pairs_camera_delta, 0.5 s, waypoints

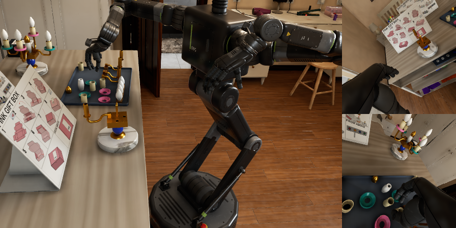R -366 -219 1558, -5 85 52, -77 -36 52, 22, tips 15 28 124, 24 65 125, 7 65 125, -10 41 66, -21 39 59. L 168 -88 1052, -6 85 52, 97 -7 22, 96, tips 15 12 123, 21 -106 124, 4 -106 125, -13 -107 122, -28 -104 102. Base. Camera 1652, 5 -85 -52

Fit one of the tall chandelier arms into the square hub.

R: position x=+4 y=-37 z=+105 rotation rx=-2.0 ry=+29.7 rz=+18.4 grip=+1 thumb thumb_x=+0 thumb_y=+0 thumb_z=+0 index index_x=+0 index_y=+1 index_z=+0 middle middle_x=+0 middle_y=+0 middle_z=+0 ring ring_x=+0 ring_y=+0 ring_z=+0 little little_x=+1 little_y=+0 little_z=+0 | L: position x=+0 y=+0 z=+0 | base forward=+0 left=+0 turn_left=+0.0
